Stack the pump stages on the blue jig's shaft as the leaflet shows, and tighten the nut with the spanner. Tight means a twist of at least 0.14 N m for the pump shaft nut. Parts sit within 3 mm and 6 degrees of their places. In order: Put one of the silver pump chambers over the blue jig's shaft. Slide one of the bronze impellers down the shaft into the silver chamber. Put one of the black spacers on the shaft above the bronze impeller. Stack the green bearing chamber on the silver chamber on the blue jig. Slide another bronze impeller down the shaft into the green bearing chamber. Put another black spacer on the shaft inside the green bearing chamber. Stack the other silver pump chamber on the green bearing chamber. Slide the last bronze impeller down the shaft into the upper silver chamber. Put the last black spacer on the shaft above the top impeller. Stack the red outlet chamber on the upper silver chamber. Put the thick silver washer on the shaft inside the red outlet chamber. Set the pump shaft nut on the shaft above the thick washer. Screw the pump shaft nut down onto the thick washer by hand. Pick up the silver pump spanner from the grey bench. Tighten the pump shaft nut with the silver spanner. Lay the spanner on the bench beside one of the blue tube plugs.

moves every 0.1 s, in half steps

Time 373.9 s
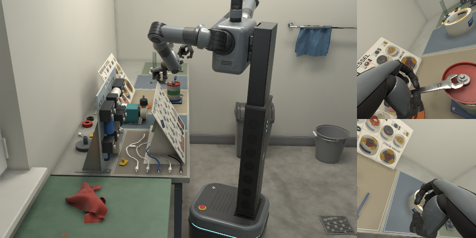C524 R513684903500600500407500538007t517530608i525563609m506544575r487540567e611588883 L472706833492600503570507429001t518468607i525444610m506456565r486457557e475607742

R503500501 L503500501
Lm500500503r500501502
hold
hold
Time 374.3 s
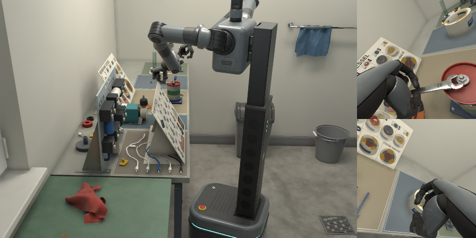C524 R513684904500600500407500538007t517530608i525563609m506544575r487540567e611588883 L473706834492600503570507429001t518468608i525444610m506456568r487459560e475608742

L499498498
L497494497m500500501r500500501
L496488495
L497484492
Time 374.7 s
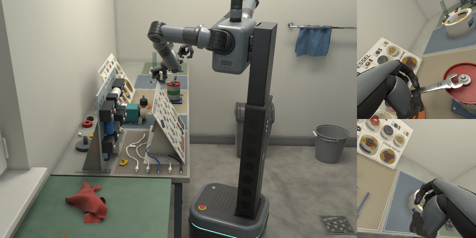C524 R513684903500600500407500538007t517530608i525563609m506544575r487540567e611588883 L472705833492600503570507429001t518468608i525444610m506456569r487459560e475607741

L498482488
L506482475500498500500
L514486461501496497500
L522494448503494497500e491488461
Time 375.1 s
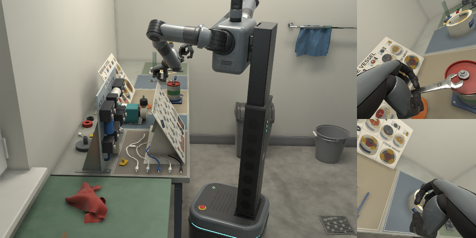C524 R513684904500600500407500538007t517530608i525563609m506544575r487540567e611588883 L474701826493600503572507431001t519468608i525444610m506456569r487459561e474604736

L530502441502492495500e493498462
L534506439504490494500e491502456
L535510441504490494500
L533520448504490494500
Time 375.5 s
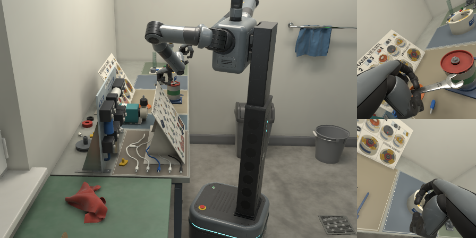C524 R513684903500600500407500538007t517530608i525563609m506544575r487540567e611588884 L482703814496600506577507436001t519468608i525444610m506456569r487459561e472604727

L530538458504490494500
L524552473505490496500e496546495
L521562482505490496500
L518566490502492495500
